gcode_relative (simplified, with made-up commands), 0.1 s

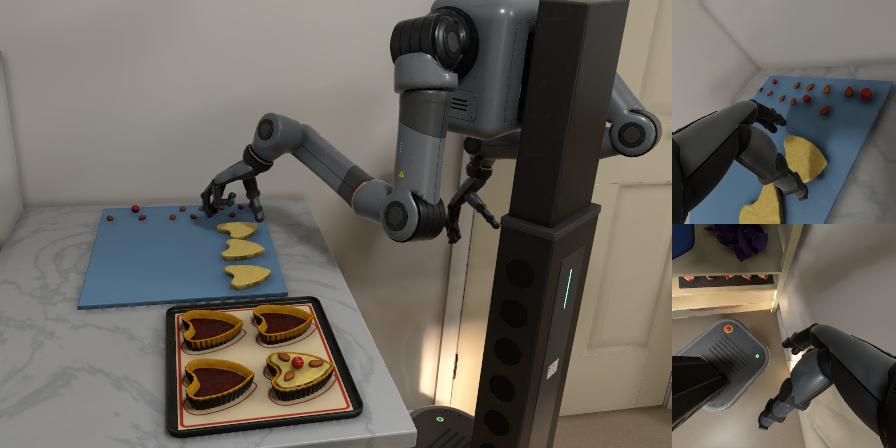R 152 -183 782, -54 4 -84, 83 20 -52, 96, tips 17 -13 122, 29 106 123, 6 107 125, -18 107 121. L 455 321 878, 0 0 -100, -90 -44 0, 93, tips 17 8 123, 29 -101 125, 6 -101 124, -13 -41 67. Base. Camera -616 1225 1432, 60 -70 -38, -75 -67 4

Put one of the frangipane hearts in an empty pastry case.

T2 G91 G1 X-0.9 Y-0.1 Z-7.8 A0.0 B0.0 C0.0 S93.0
